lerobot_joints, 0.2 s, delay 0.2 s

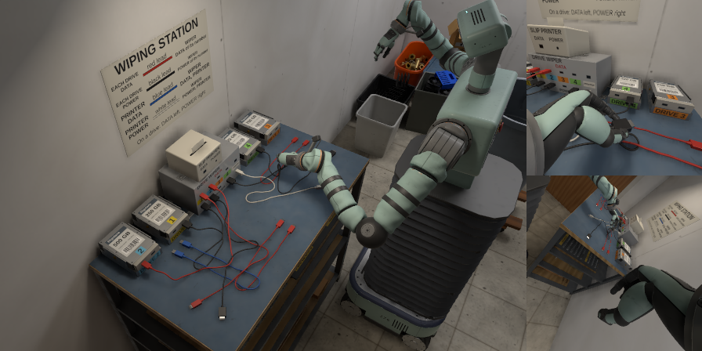R joints 32 59 10 117 130 -121 14, 420 -305 232, 16 -7 -98, 42 91 0, 19, tips 12 17 104, 12 61 105, 6 36 62. L joints 15 51 -16 115 42 -58 109, 525 264 74, 42 -62 -66, -82 -57 0, 8, tips 14 -24 104, 13 -53 105, 5 -38 52. Torso joints 288. Base. Camera -20 1256 1132, 38 -59 -71, -84 -54 0
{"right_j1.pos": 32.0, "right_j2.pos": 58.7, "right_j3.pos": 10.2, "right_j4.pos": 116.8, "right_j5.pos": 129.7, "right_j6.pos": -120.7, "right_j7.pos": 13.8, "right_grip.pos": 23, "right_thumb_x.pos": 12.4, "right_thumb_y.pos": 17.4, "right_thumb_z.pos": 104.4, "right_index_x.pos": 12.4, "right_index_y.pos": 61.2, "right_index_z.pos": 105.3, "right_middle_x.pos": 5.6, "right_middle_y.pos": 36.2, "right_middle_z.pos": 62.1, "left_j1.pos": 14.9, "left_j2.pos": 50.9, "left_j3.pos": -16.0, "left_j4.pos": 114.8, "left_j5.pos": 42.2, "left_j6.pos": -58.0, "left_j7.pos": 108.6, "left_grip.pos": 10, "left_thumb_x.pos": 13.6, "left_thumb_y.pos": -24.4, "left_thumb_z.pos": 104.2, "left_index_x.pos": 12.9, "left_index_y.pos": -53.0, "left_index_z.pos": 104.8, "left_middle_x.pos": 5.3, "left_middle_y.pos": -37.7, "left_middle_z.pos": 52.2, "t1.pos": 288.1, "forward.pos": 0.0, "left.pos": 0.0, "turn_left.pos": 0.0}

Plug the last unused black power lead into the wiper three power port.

{"right_j1.pos": 32.1, "right_j2.pos": 58.7, "right_j3.pos": 10.1, "right_j4.pos": 116.8, "right_j5.pos": 129.7, "right_j6.pos": -120.8, "right_j7.pos": 13.8, "right_grip.pos": 23, "right_thumb_x.pos": 12.2, "right_thumb_y.pos": 16.9, "right_thumb_z.pos": 104.2, "right_index_x.pos": 12.3, "right_index_y.pos": 61.0, "right_index_z.pos": 105.3, "right_middle_x.pos": 5.6, "right_middle_y.pos": 36.2, "right_middle_z.pos": 62.2, "left_j1.pos": 16.2, "left_j2.pos": 40.8, "left_j3.pos": -7.3, "left_j4.pos": 108.1, "left_j5.pos": 28.2, "left_j6.pos": -75.6, "left_j7.pos": 125.8, "left_grip.pos": 0, "left_thumb_x.pos": 15.2, "left_thumb_y.pos": -44.1, "left_thumb_z.pos": 97.2, "left_index_x.pos": 16.0, "left_index_y.pos": -34.8, "left_index_z.pos": 97.4, "left_middle_x.pos": 5.3, "left_middle_y.pos": -37.8, "left_middle_z.pos": 52.2, "t1.pos": 288.1, "forward.pos": 0.0, "left.pos": -0.2, "turn_left.pos": 0.0}
